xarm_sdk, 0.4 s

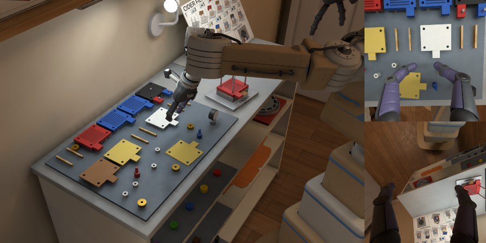R 387 -133 267, 0 0 -100, 0 100 0, 126, tips 0 -74 146, 0 74 147. L 426 473 93, 31 15 -94, 43 -90 -1, 35, tips 0 26 146, 0 -25 147. Base. Camera -464 985 871, 67 -41 -62, -52 -85 0
right.set_servo_cartesian([386.9, -133.4, 267.3, -179.9, -0.1, 180.0])
right.set_gripper_position(850)
right.move_thumb(0.0, -74.4, 146.1)
right.move_index(0.0, 73.6, 146.7)
left.set_servo_cartesian([426.1, 473.2, 93.2, -179.6, -20.3, 25.2])
left.set_gripper_position(235)
left.move_thumb(0.0, 26.1, 146.0)
left.move_index(0.0, -25.3, 146.8)
base.move(0.0, 0.0, 0.0)

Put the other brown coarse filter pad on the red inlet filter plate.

right.set_servo_cartesian([386.7, -132.0, 267.4, -179.8, -0.1, 180.0])
left.set_servo_cartesian([426.1, 474.5, 92.4, -179.6, -20.3, 25.2])
left.set_gripper_position(234)
left.move_thumb(0.0, 26.6, 146.4)
left.move_index(0.0, -25.3, 146.9)
base.move(-32.9, 93.2, 0.1)
